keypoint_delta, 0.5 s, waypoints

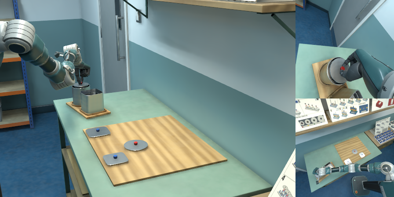R -395 542 1966, 0 100 0, 28 0 96, 4, tips 15 32 124, 16 58 126, 6 45 63, -10 43 56, -22 42 51. Base. Camera 1510, -1 32 95, 100 2 0

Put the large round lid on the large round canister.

R501520500499501505496501497t501512496i502488495m500500500r500499500l501499501 B500500500
